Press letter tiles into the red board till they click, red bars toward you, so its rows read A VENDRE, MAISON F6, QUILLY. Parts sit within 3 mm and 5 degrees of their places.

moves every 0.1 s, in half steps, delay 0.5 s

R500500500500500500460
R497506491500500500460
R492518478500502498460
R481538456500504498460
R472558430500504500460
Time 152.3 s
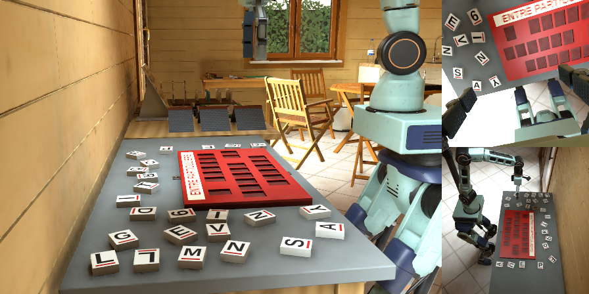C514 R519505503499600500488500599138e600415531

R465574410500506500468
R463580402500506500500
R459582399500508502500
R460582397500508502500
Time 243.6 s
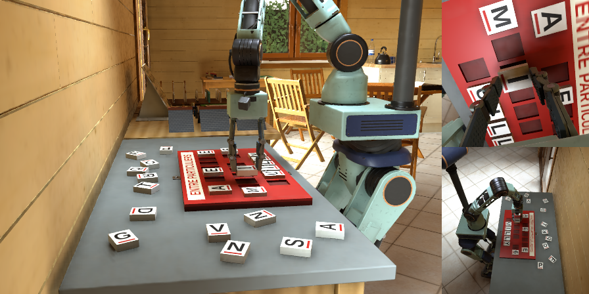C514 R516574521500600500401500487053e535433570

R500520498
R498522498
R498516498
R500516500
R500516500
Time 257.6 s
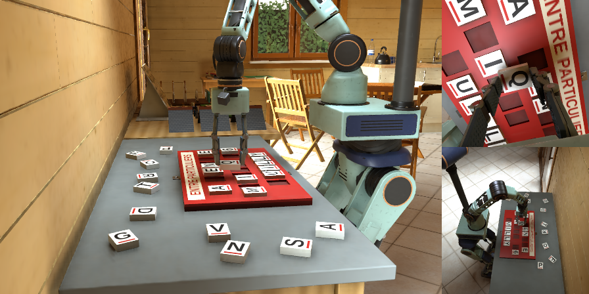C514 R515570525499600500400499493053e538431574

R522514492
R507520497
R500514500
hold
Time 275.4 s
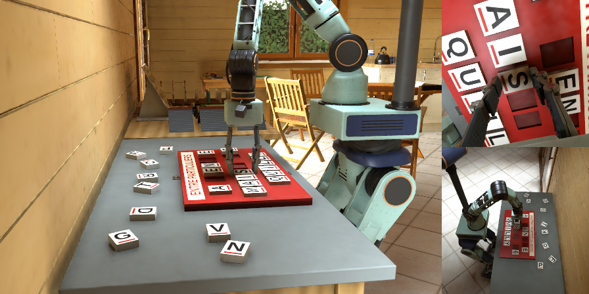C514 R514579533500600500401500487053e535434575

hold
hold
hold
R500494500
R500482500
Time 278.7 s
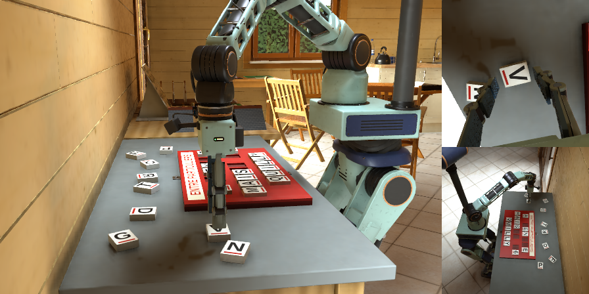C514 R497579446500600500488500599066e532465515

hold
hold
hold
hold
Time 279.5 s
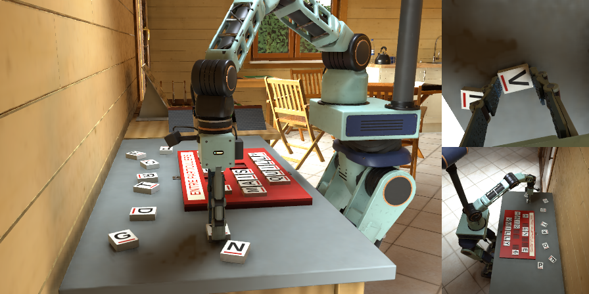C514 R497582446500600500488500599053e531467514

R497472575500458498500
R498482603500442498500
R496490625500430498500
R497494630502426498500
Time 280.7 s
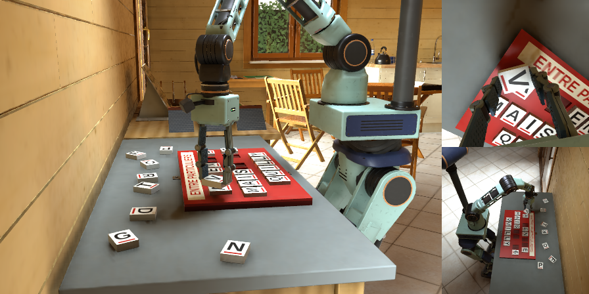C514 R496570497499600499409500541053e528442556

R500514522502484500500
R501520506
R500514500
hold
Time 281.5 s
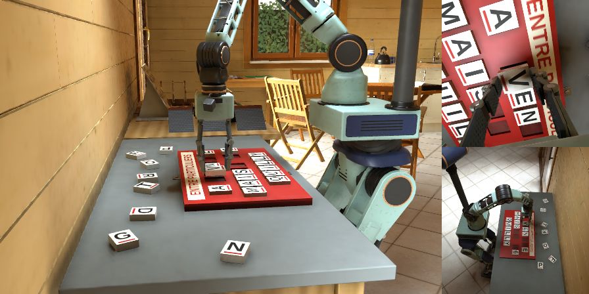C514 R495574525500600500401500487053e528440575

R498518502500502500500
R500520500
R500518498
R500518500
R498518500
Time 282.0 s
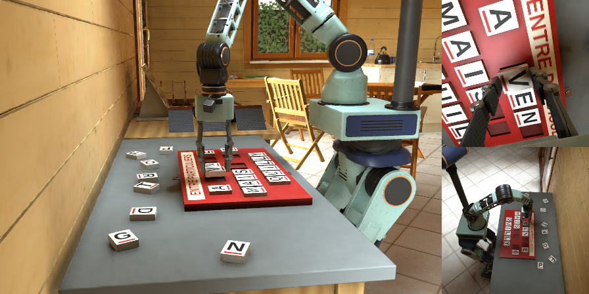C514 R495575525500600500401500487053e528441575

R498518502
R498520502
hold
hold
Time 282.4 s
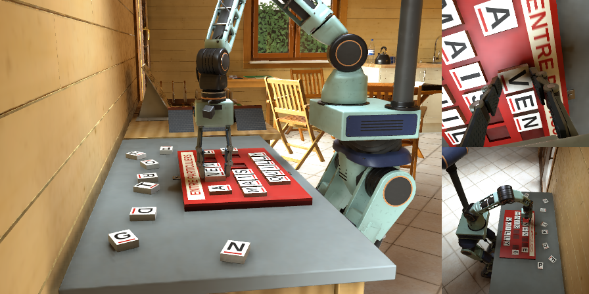C514 R495579525500600500401500488053e526443574

R498510502e493508507
R498500502
R498498502
hold
hold
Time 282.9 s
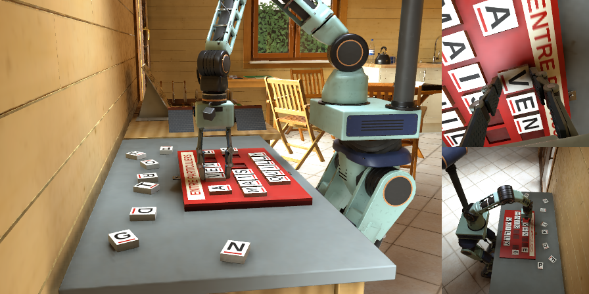C514 R495579525500600500401500488053e525443573

R498498502500500500513
hold
hold
hold
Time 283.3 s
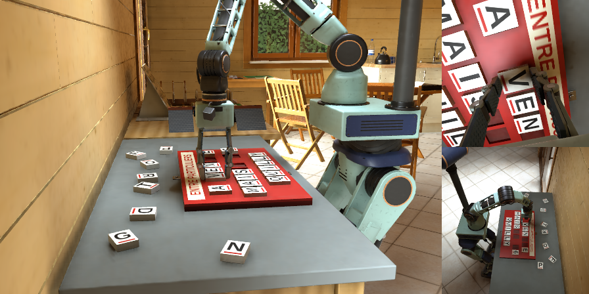C514 R495579525500600500401500488053e525443574

hold
hold
R500494498
R500482498
R495474493
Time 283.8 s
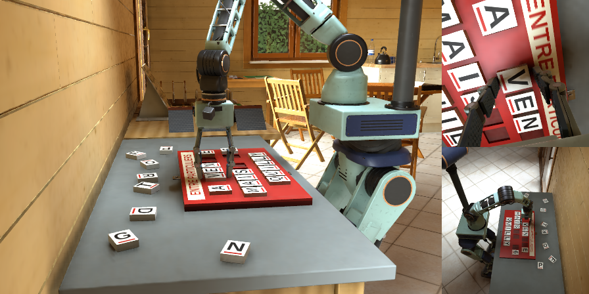C514 R495579525500600500401500488066e525443574

R487478481
R472486462500502498500
R456492437
R443496419500502500500
R439498410
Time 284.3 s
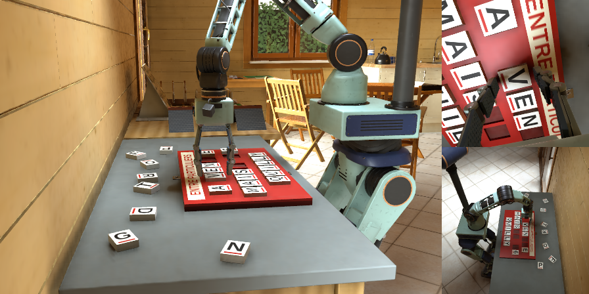C514 R494575524499600500401499488066e527441575

R435500407500504502500
R435500407
R435502407500504502500
R435502409
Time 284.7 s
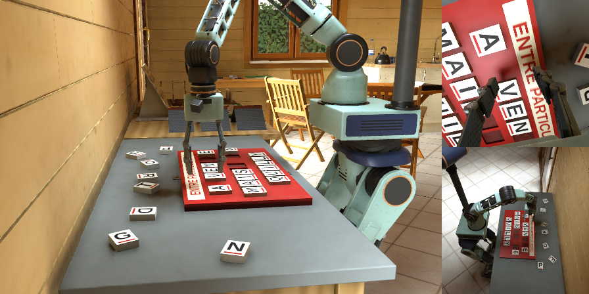C514 R486573512500600500401500489066e522447569

R437504409498502502500
R439506412498502502500
R450508430499502504500
R466512453499502504500
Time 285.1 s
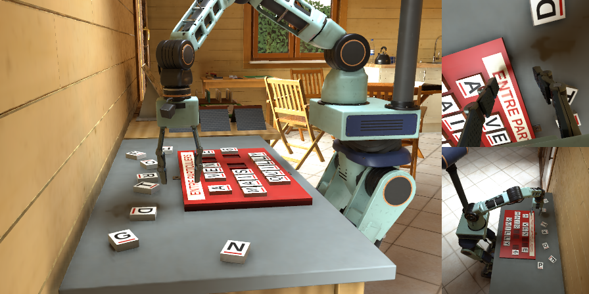C514 R471573492501600501400501492066e514460554

R480510474
hold
hold
hold
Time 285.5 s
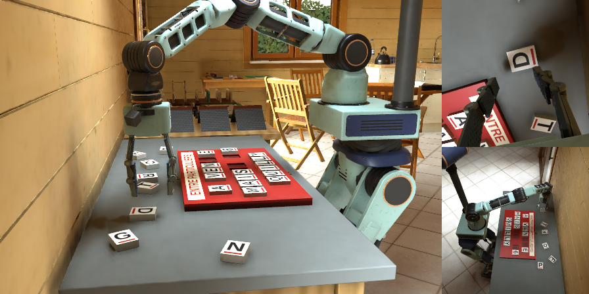C514 R459574474501600500400501494066e512477537

hold
R500516500
R500528502
R500532502
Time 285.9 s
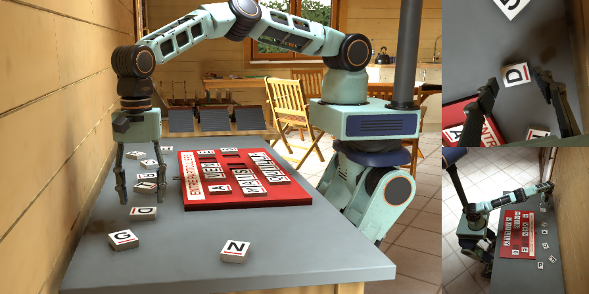C514 R456576471500600500400500494066e512481534

R500524500500502500478e495518505
R502514500e495512503
R500506500500500500500
hold
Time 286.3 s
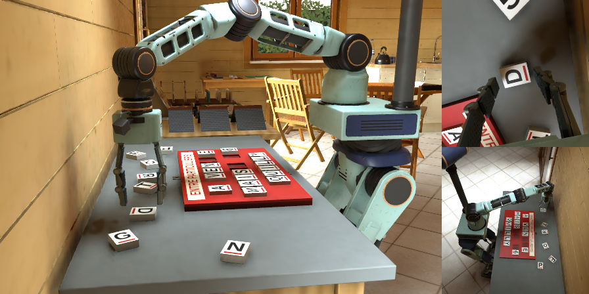C514 R456579471500600500400500494066e512482533

hold
hold
hold
hold
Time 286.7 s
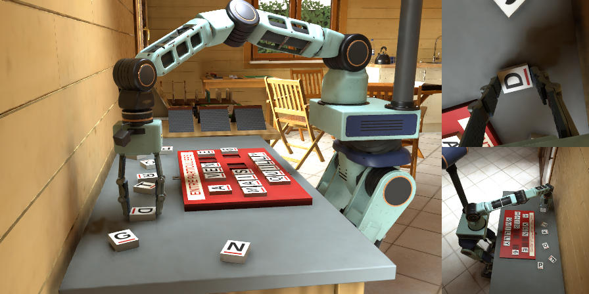C514 R456582471500600500400500495053e511485534

R500480500
R502458502500502500500
R505452515500512500500
R510460532500528500500
R518472558500552500500
R528482580500574498500
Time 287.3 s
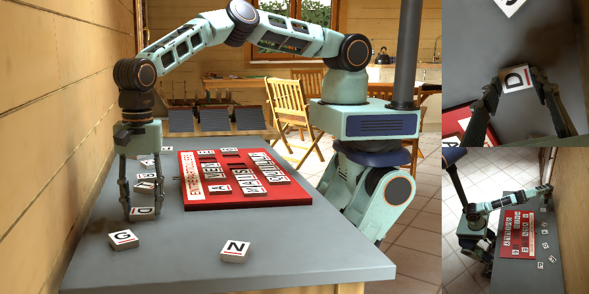C514 R456582471500600500400500495053e511484534

R534490595500588498500
R535494602502594498500
R537498602502594498500e529434554
R537500602500594498500e532440548
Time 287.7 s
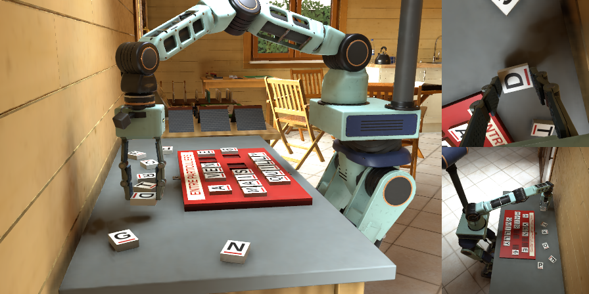C514 R458572476499600500401499511053e512471541

R535500602500596498500e536442537
R535498600500596498500
R536500604502596498500
R537500602502596498500
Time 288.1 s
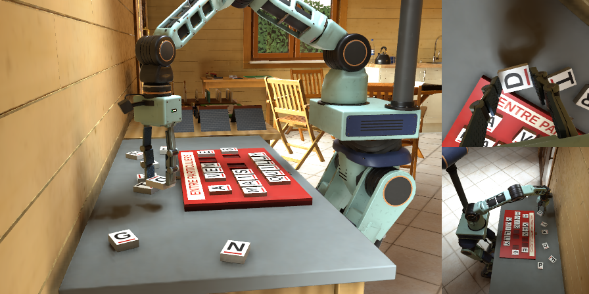C514 R467570499499600500436500577053e518454554

R535500600500596498500
R535500600500594498500
R535500600502592498500
R535500600502594498500
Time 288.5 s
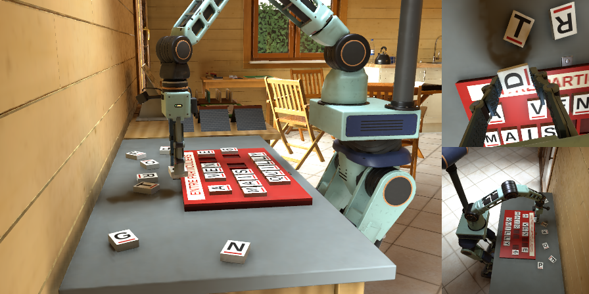C514 R474571519499600499494501600053e527441561

R534502595502590500500e527478521
R533504589502582500500
R524504567500562498500
R513506539500538498500
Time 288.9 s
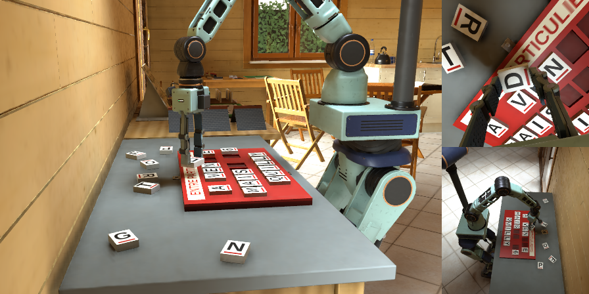C514 R482571541500600499563501578053e536433566

R505516517502518498500
R501522504
R500514500
hold
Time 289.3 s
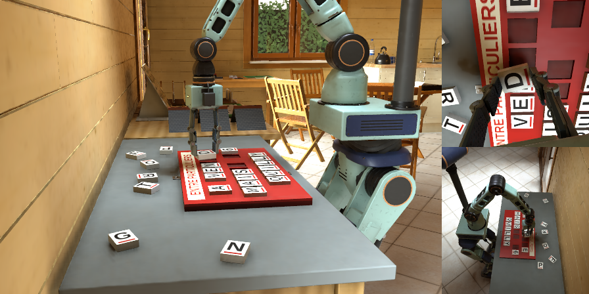C514 R489571561500600499597501524053e540429570

hold
hold
R498510500
R498520500
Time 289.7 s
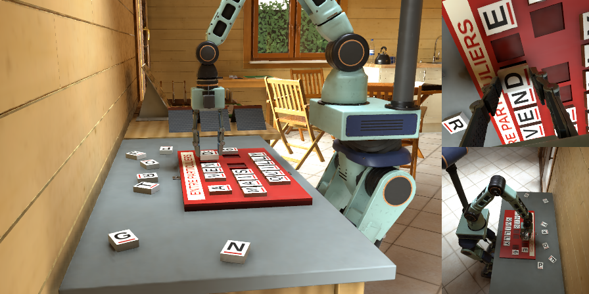C514 R490575565501600500599499512053e538431570

R500522500500498502500
R500518500
R500516500
R500516500
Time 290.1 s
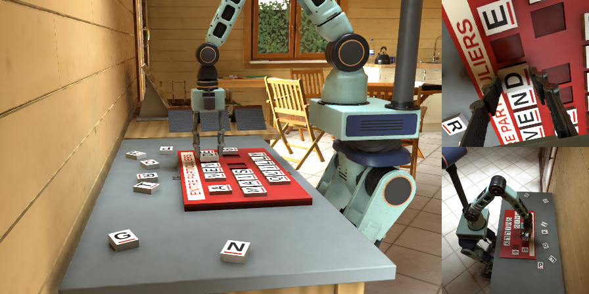C514 R490575565500600500599500512053e538431570

R500520500
R498522500
hold
R498520500
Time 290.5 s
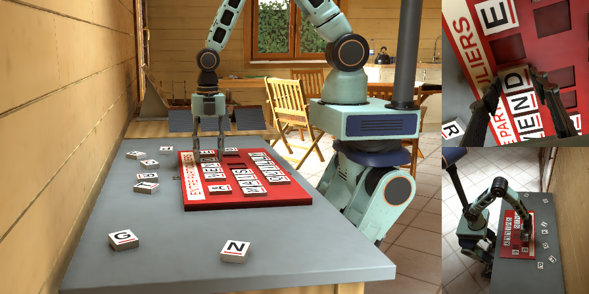C514 R490579565499600500599501513053e535433570

R498510500
R498500500
R498498500
hold
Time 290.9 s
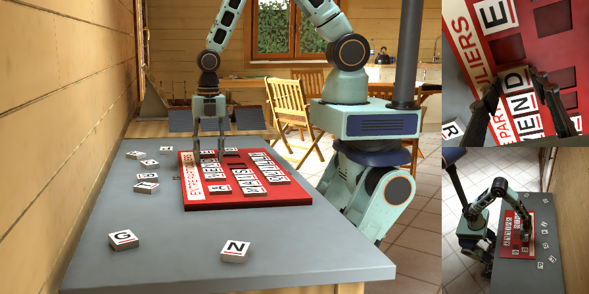C514 R490579565499600500599501513053e535434570

hold
R498498500500500500513
hold
hold
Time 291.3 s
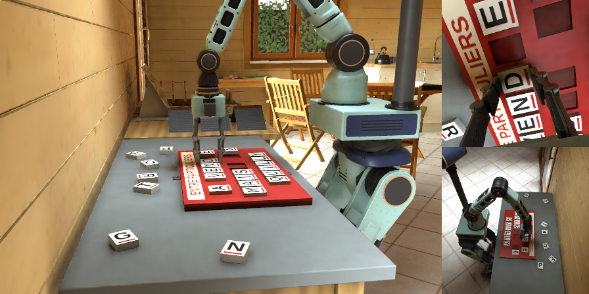C514 R490579565500600500599501513053e535433570

hold
hold
hold
R500494500
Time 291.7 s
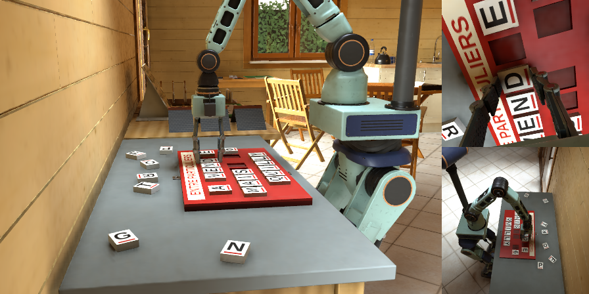C514 R490579565499600500599501513066e535433570

R500482500
R493476495
R478478486
R453484469500496498500
R424492450500492498500
R402496434500490500500
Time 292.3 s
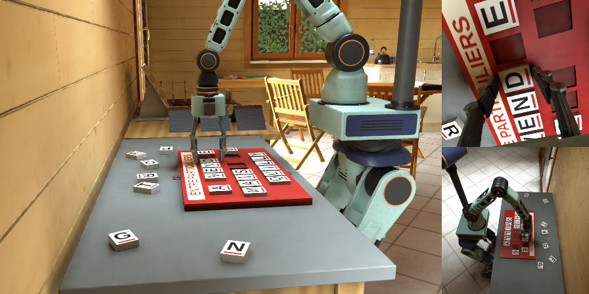C514 R490577565500600500599500513066e537432570

R391500426500488500500e446552472
R391502428500488502500e444560474
R396506433500490502500e448564470
R415508442500492502500e456560474
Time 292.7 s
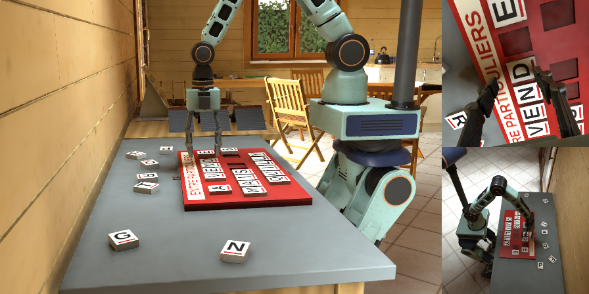C514 R480573558500600500599500516066e534434567

R442512461500494502500
R467512480
R487506492
hold
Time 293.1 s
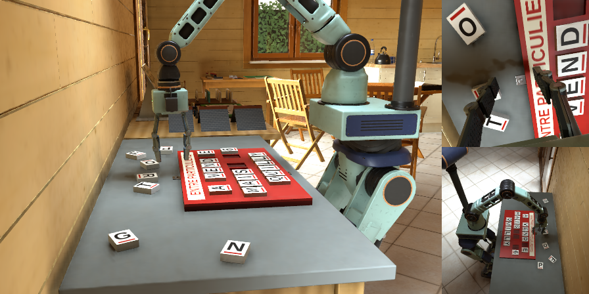C514 R459573544501600500597499523066e522448560

hold
hold
R502514500
R502528500500502500500
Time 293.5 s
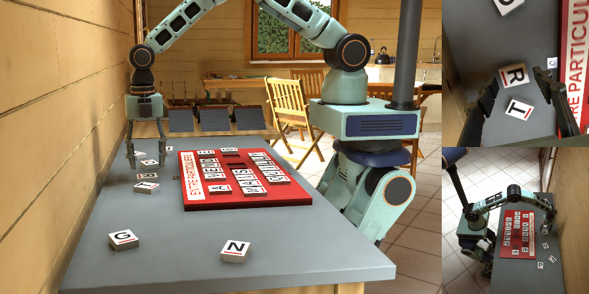C514 R448576537501600500596499527066e517455557

R500530500
R500524500500500502478
R500516500
R500506500500500500500
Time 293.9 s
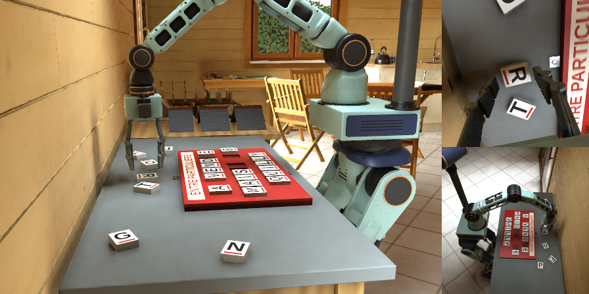C514 R448577537500600500596500527066e517455557

hold
hold
R500480500
R502458500500498500500
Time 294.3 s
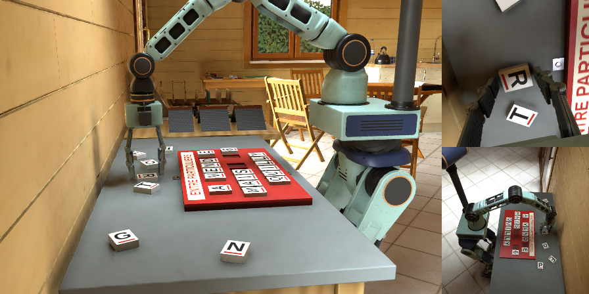C514 R448582537500600500597500526058e515458556

R507450505500488500500
R514460513500472500500
R524472525500448500500
R532482534500428498500
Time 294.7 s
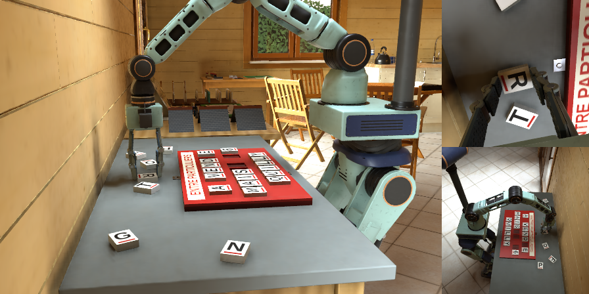C514 R448582537500600500597500526053e516457556

R540492540500416498500
R543496544498408498500
R543498544498408498500e517480562
R543500542500408500500e518482560
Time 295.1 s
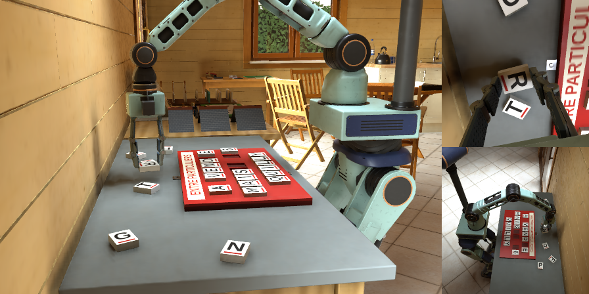C514 R450572539499600500591501541053e520450560

R545502543500406500500
R543500542500408498500
R543500544500408498500
R543500542500408498500
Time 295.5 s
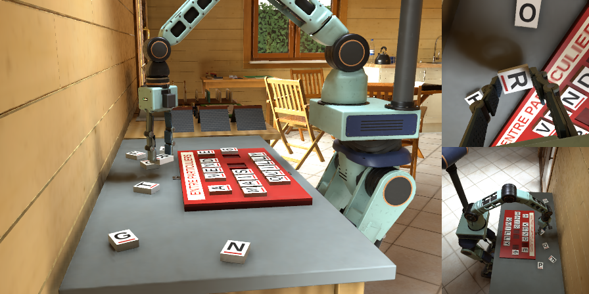C514 R459570548500600500547500588053e524444572

R545500543500406498500
R543500544500406498500
R543500544498406500500e530496560
R543502542498408500500e529500562
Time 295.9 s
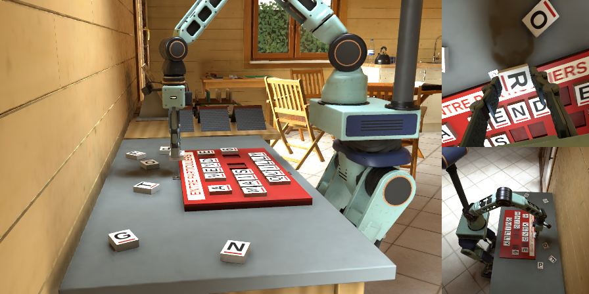C514 R469571557499600500478500598053e529440584

R541504542500412498500
R538504537500418498500
R528506525500440498500
R517508517500464500500
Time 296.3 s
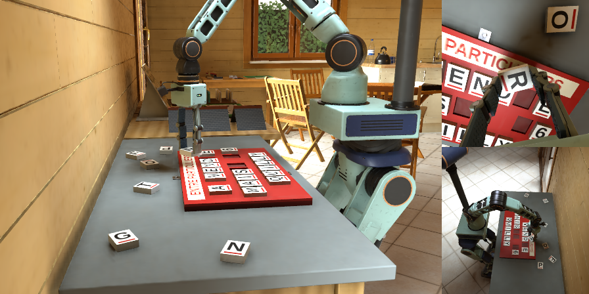C514 R480570568499600500414499551053e536438596

R507514507500482500500
R504520503
hold
R500504498
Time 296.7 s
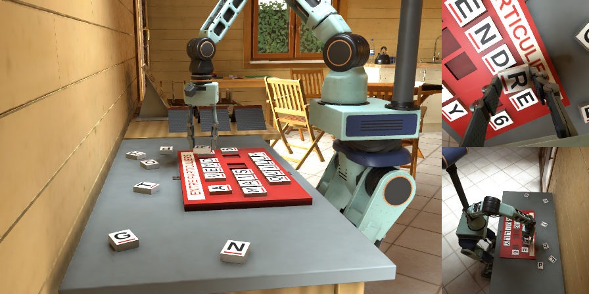C514 R487571575500600500400500499053e541438605

R500500500
hold
R500502500
R500510500
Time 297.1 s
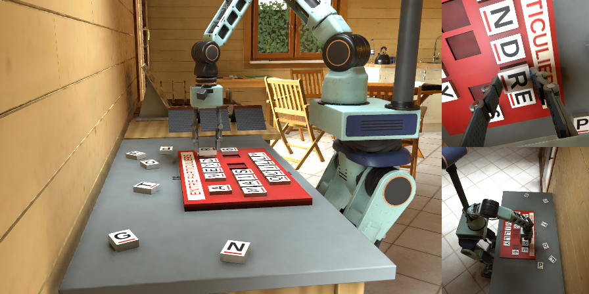C514 R489575577500600500401500487053e540440607

R500518502
R498520502
R498516500
R500516500
R500518500
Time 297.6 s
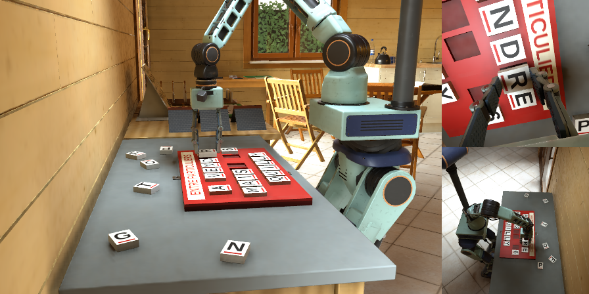C514 R489575577500600500401500487053e540440606

R500518500
R498522502
hold
R500520502
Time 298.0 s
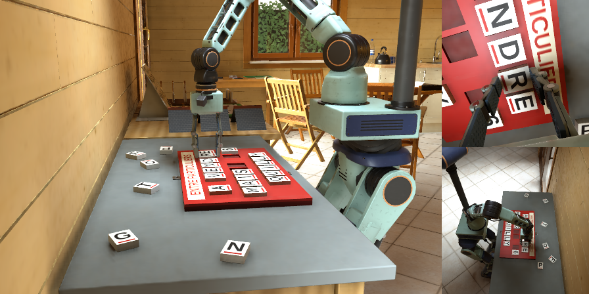C514 R489579577500600500401500487053e537442606

R500510502
R500500500
R500498500
hold
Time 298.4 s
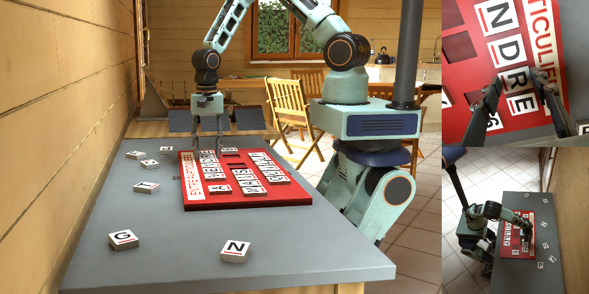C514 R489579577500600500401500487053e537442606

hold
R500498500500500500513
hold
hold
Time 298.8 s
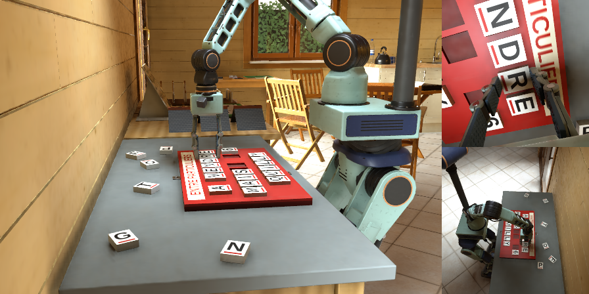C514 R489579577500600500401500487053e538442606

hold
hold
hold
R500494500
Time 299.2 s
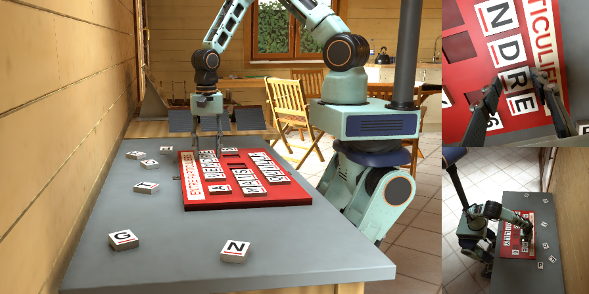C514 R489579577500600500401500487061e538442606

R500482500
R491476504500504500500
R474480510500510500500
R444486518500518500500
R413492531500530498500e471536515
R391496539500538500500e457550515
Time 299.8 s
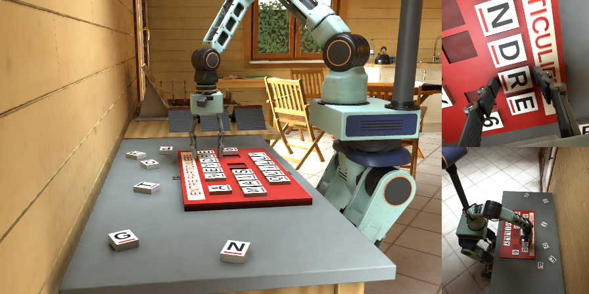C514 R489578577500600500401500487066e539441606

R378498545500544500500
R374500546500546500500
R370502546502546502500
R376504545502542502500
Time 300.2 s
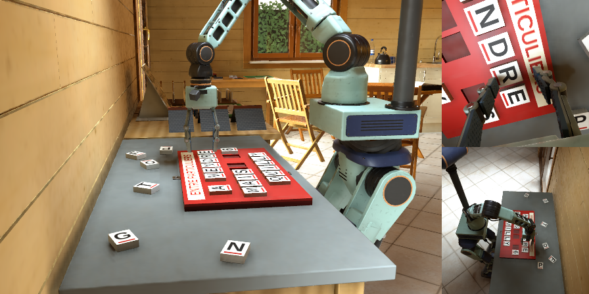C514 R480573580500600500400500497066e536444608

R381506542502540502500
R402510535502534502500
R433514523501524504500
R461510513503514505500
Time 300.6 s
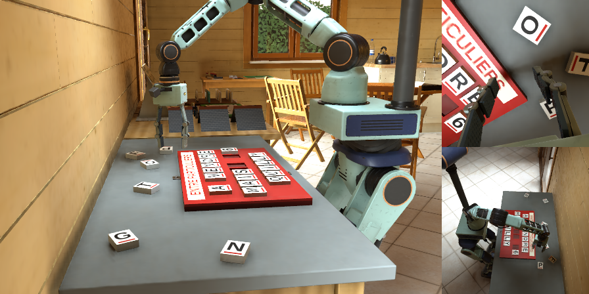C514 R450573592501600499406501535066e524458608

hold
R496500501
hold
hold
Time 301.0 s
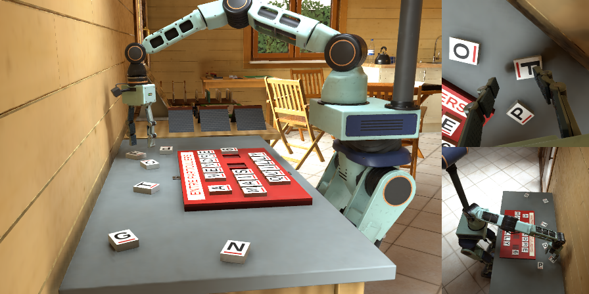C514 R431575599502600499417502556066e512476602

R502514500
R504528503
R504530503
R502526502500500500478
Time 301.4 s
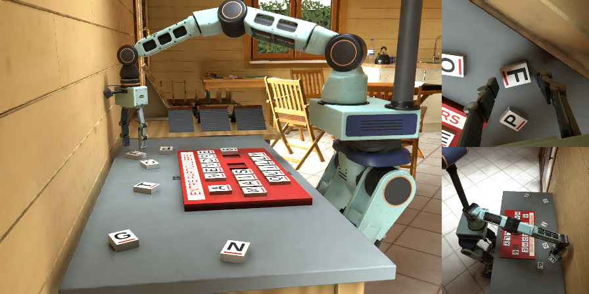C514 R428576600500600500419500559066e511478601

R500514500
R500506500
hold
hold
